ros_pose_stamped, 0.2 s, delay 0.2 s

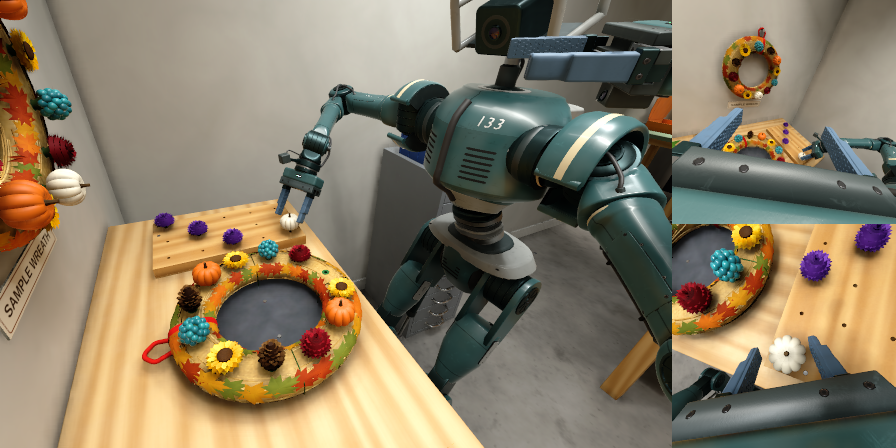R 406 -260 57, 49 28 -83, 50 -87 0, 66. L 309 218 470, 71 -70 -7, -70 -71 12, 110. Base. Camera 649 443 473, -42 -75 -51, -89 46 5
right_pose: {position: {x: 0.4056, y: -0.2601, z: 0.0568}, orientation: {x: -0.924, y: -0.246, z: -0.284, w: 0.074}}
right_gripper: {position: 0.0658}
left_pose: {position: {x: 0.3091, y: 0.2180, z: 0.4704}, orientation: {x: 0.691, y: -0.240, z: 0.614, w: 0.296}}
left_gripper: {position: 0.1100}
base: {forward: 0.0000, left: 0.0000, turn_left: 0.000}

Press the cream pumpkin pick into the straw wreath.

right_pose: {position: {x: 0.4050, y: -0.2602, z: 0.0299}, orientation: {x: -0.925, y: -0.242, z: -0.284, w: 0.073}}
right_gripper: {position: 0.0258}
left_pose: {position: {x: 0.3090, y: 0.2180, z: 0.4705}, orientation: {x: 0.691, y: -0.240, z: 0.614, w: 0.296}}
base: {forward: 0.0002, left: 0.0000, turn_left: 0.000}
